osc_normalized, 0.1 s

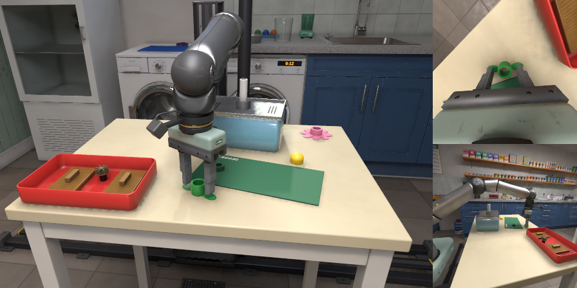R 689 106 24, 0 0 -100, -52 -85 0, 51. Camera 1230 224 360, -90 -13 -41, -14 99 -1

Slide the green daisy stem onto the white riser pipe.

[0.000, 0.000, 0.000, 0.000, 0.000, 0.000, 0.79]
